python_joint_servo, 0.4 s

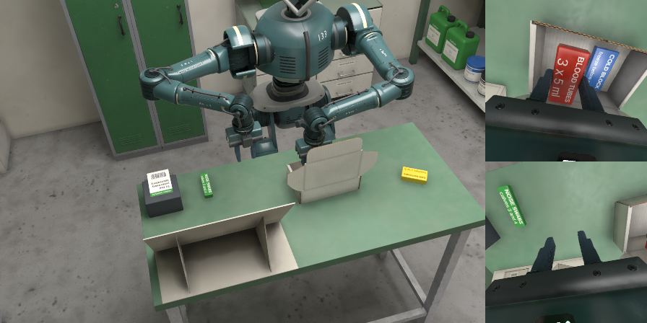R joints 102 74 -104 132 91 -85 57, 333 -279 983, 0 0 -100, -1 100 0, 40. L joints 85 4 -97 90 86 -83 87, 394 -66 923, -1 0 -100, -1 100 0, 45. Torso joints 421. Base. Camera 1485 -531 2122, -70 14 -70, 26 96 -6
right.servo_j([1.777, 1.288, -1.816, 2.297, 1.580, -1.492, 0.994])
right.gripper.move(0.040)
left.servo_j([1.488, 0.071, -1.685, 1.576, 1.498, -1.448, 1.521])
left.gripper.move(0.045)
torso.move(0.421)
base.move(0.000, 0.000, 0.000)

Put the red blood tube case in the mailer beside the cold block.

left.servo_j([1.405, 0.056, -1.739, 1.511, 1.425, -1.383, 1.488])
left.gripper.move(0.042)
